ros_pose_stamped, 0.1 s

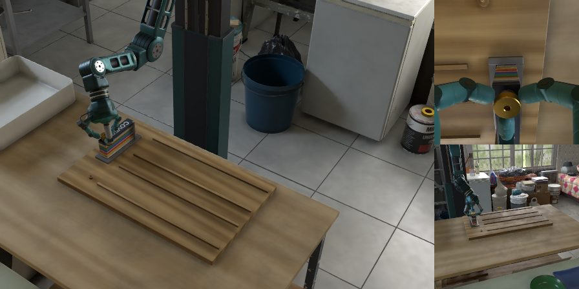R 539 5 98, -1 -1 -100, -60 -80 1, 31, tips 0 -24 136, 21 12 137, -21 12 136. Base. Camera 1698 1014 1326, -69 -35 -64, -48 88 3
pose: {position: {x: 0.5390, y: 0.0048, z: 0.0985}, orientation: {x: 0.949, y: -0.316, z: -0.002, w: 0.004}}
gripper: {position: 0.0308}
thumb: {thumb_x: 0.0000, thumb_y: -0.0236, thumb_z: 0.1361}
index: {index_x: 0.0206, index_y: 0.0119, index_z: 0.1365}
middle: {middle_x: -0.0206, middle_y: 0.0119, middle_z: 0.1359}
base: {forward: 0.0000, left: 0.0000, turn_left: 0.000}

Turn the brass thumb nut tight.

pose: {position: {x: 0.5402, y: 0.0041, z: 0.0994}, orientation: {x: 0.999, y: -0.046, z: -0.003, w: 0.001}}
gripper: {position: 0.0306}
thumb: {thumb_x: 0.0000, thumb_y: -0.0235, thumb_z: 0.1362}
index: {index_x: 0.0205, index_y: 0.0118, index_z: 0.1366}
middle: {middle_x: -0.0210, middle_y: 0.0116, middle_z: 0.1361}
